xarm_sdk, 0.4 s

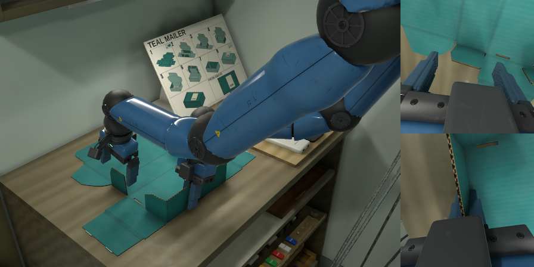R 495 61 18, -2 31 -95, 100 -3 -3, 10. L 680 135 83, 24 -6 -97, -97 2 -24, 94. Base. Camera -90 706 774, 55 -65 -53, -77 -64 -1
right.set_servo_cartesian([495.2, 60.6, 18.4, -178.0, -17.8, 87.9])
right.set_gripper_position(89)
left.set_servo_cartesian([680.5, 134.6, 83.4, -165.9, -3.1, -92.1])
left.set_gripper_position(850)
base.move(0.0, 0.0, 0.0)

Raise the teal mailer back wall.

right.set_servo_cartesian([494.8, 61.4, 7.5, -177.2, -17.8, 87.8])
right.set_gripper_position(88)
left.set_servo_cartesian([680.8, 132.9, 44.6, -168.1, -2.9, -93.3])
base.move(-0.2, 0.0, 0.0)
